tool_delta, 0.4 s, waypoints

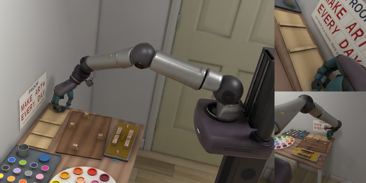R -209 977 1436, -1 100 0, -89 -1 -45, 19, tips 15 29 124, 23 64 125, 7 64 125, -10 40 62, -21 39 56. Base. Camera 1005, 7 51 86, 99 -14 0

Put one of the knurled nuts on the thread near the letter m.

R532463462500500448485t501513497i499492498m499494498r500500496l500500497 B500500500
